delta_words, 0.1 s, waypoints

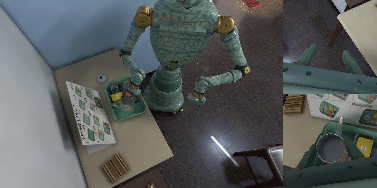R -100 1120 499, -40 78 -48, -76 0 65, 71. L 339 1133 421, -19 77 -61, -96 -1 29, 68. Base. Camera 1310, 0 90 44, 100 0 0

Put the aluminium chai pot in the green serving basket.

R down 55 cw 1 close 12 L away 1 tipaway 0 B500500500
